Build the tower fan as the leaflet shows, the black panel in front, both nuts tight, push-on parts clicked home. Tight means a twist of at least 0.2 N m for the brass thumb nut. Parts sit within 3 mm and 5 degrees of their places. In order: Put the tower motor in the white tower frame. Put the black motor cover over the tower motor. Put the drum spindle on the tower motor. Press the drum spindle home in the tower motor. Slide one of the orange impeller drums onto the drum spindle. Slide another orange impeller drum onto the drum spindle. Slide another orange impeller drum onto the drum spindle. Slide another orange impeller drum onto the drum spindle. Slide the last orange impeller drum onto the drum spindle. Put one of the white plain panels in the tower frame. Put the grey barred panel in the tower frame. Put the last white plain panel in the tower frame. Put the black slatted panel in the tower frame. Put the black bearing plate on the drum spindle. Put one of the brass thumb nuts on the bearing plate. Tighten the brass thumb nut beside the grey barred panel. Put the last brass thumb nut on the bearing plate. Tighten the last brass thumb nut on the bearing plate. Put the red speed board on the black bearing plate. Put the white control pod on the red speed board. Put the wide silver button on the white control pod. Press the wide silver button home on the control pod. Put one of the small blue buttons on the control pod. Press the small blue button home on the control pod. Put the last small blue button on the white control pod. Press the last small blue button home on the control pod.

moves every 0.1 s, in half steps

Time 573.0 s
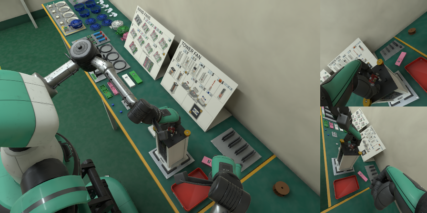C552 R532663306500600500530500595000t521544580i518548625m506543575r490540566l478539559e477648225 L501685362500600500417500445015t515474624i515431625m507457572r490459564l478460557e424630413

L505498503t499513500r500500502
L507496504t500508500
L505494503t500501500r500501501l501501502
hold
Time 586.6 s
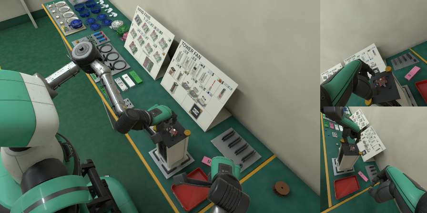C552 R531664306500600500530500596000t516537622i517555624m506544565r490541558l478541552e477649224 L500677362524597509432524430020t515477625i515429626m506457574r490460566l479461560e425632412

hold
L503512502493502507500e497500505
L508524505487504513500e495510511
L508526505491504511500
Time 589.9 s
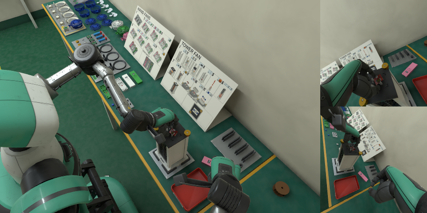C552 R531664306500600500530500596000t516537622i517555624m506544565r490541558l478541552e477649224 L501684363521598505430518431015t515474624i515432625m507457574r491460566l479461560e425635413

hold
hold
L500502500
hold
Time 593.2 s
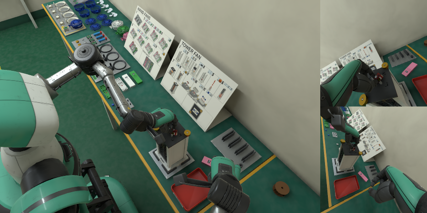C552 R531664306500600500530500596000t516537622i517555624m506544565r490541558l478541552e477649224 L501685362521598505430518431000t515456623i515437625m507456568r490459560l479460554e426635413

Lt501498500
Li501504499r500500499
Lm500500499l500499499
Lt500496499i500505499
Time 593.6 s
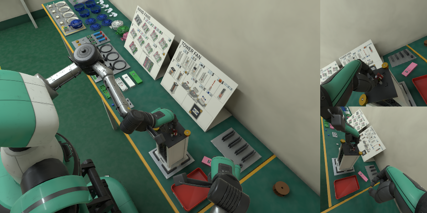C552 R531664306500600500530500596000t516537622i517555624m506544565r490541558l478541552e477649224 L501684363521598505430518431000t515456623i516437625m507456567r490459559l478460554e425635413

Li500506498m500500498r500499499l500499499
Lt501495498r500499498l500500499
Li501505499r500499499
Lt502496499
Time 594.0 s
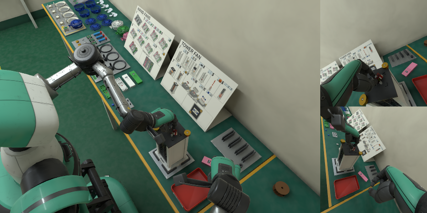C552 R531664306500600500530500596000t516537622i517555624m506544565r490541558l478541552e477649224 L501684362521598505430518431000t515455623i515438625m507456565r490458557l478459552e425635413

Lt503497499l501500500
hold
Lt502498499
hold
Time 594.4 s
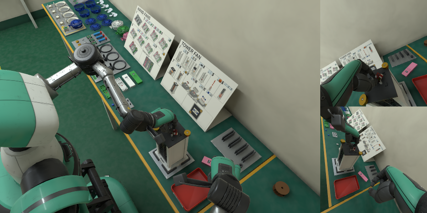C552 R531664306500600500530500596000t516537622i517555624m506544565r490541558l478541552e477649224 L501684362521598505430518431000t517455623i516438625m507456565r490457558l479459552e425635413

Lt500498499
hold
hold
hold
hold
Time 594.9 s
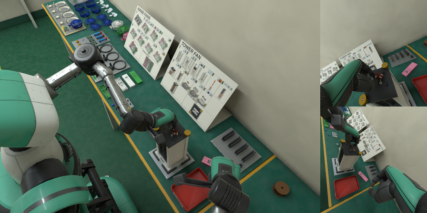C552 R531664306500600500530500596000t516537622i517555624m506544565r490541558l478541552e477649224 L501684362521598505430518431000t517455623i516438625m507456565r490457558l479459552e426635413

L500492500t500499500i500502500
L498482499t501500500i500501500
L494472498t500501500i500499500
L490470501t499510501i499494500m500500502r500500502l500501502
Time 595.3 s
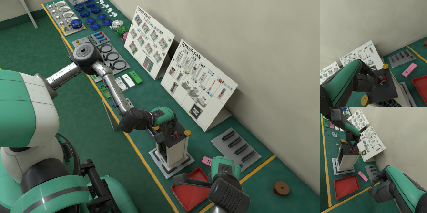C552 R532664306500600500530500596000t516537622i517555624m506544565r490541558l478541552e477649224 L500681362521598505430518431000t517455623i516439625m507456565r490457558l479459552e425634413

L493478500t498519501i499488500m500502504r500502504l501502503
L496492500t499520501i500487500m500502505r500500504l501503503
Lt499514500i500492500m500502504r500499503l501502503
Lt500507500i500498500m499499505r500500502l500500502
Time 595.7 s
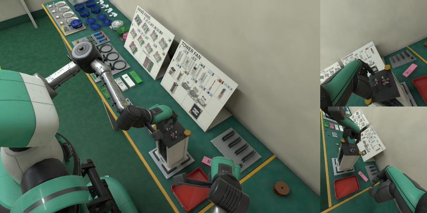C552 R531664306500600500530500596000t516537622i517555624m506544565r490541558l478541552e477649224 L499679362521598505430518431019t515475624i515425625m507458570r490458562l479462556e425633414

Lt500503500i500502500r500500502l500500502
Li500503500m500499503
Lr500500502l500500501
Lm500500501r500501501l500499501
R500500504502500501500t499493502i498508501m500500509r500499507l500498506 L500496500
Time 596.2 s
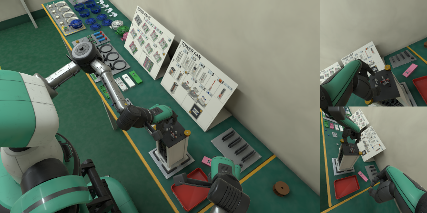C552 R531664306500600500530500596000t516537622i517555624m506544565r490541558l478541552e477649224 L499679362521598505430518431021t515478624i515428625m507457574r490458565l479462558e425633414

R498504525511504509500t499491502i498510501 L500476500r500501501l500499501
R496508550520510517500m500500506 L499454502499502502500e493476500
R496510562524512522500m500500502 L500438507499508509500r500501501e486468503
R497510564525512523500r500500502l501500502 L500432514497514515500
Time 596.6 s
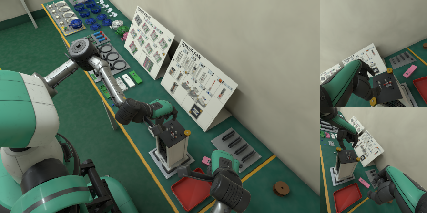C552 R530665315489599512535492593011t515529624i515565625m506543574r491540565l478539558e479650227 L499670363518598504428516432021t515478624i515428625m506457574r490460566l478461559e423629414

R497510564527514525500 L501432517496520521500
R495510563527514525500 L501436517498522522500
R496512562528514523500 L500446514497518519500
R496512562526512522500 L500458512497514515500
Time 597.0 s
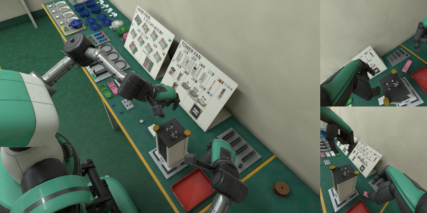C552 R529667330474591533547482586011t515528624i515565625m506543574r491540566l479539560e482653229 L499657366503600500418503443021t515478624i515428625m506457574r490460566l478461559e421625415

R494512561526512522500 L498476506
R493512559528514523500 L499492502501502503500
R490514553527514525500
R485516545527512525500
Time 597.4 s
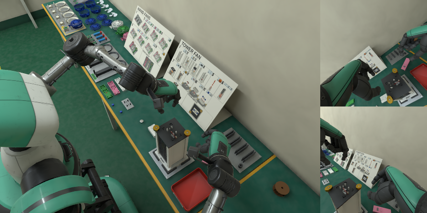C552 R527670343463577552559475577011t515528624i515565625m506543574r491540566l479539560e484657232 L499654367500600500416499446021t515478624i515428625m506457574r490460566l478461559e421624414

R480518535526512522500
R477518525526514522500
R470520514527514525500
R466522504525512523500
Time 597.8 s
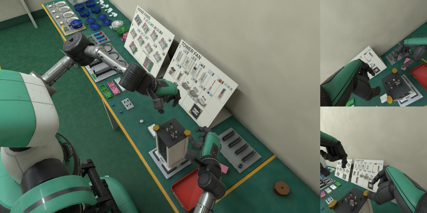C552 R522673350457558570570472566011t515528624i515565625m506543574r491540566l479539560e481659229 L499654367500600500416500446021t515478624i515428625m506457574r490460566l478461559e421624414

R471518498520510517500
R477514495514506511500
R481512493512504510500
R481510493512504510500
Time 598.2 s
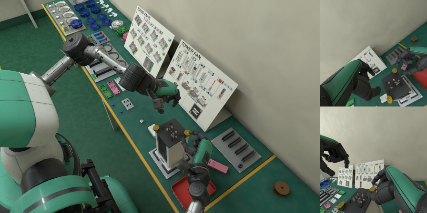C552 R516676349456544578577473558011t515528624i515565625m506543574r491540566l479539560e477657225 L499654367500600500416500446021t515478624i515428625m506457574r490460566l478461559e421624414

R482510495511504509500
R481510497509504508500
R483508494507504507500
R484508487507504507500
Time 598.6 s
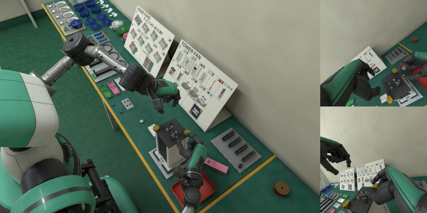C552 R512678348456536583580473554011t515528624i515565625m506543574r491540566l479539560e474660222 L499654367500600500416500446021t515478624i515428625m506457574r490460566l478461559e421624414

R486508489507502507500
R486508489507502507500
R489506491506504506500
R494504494
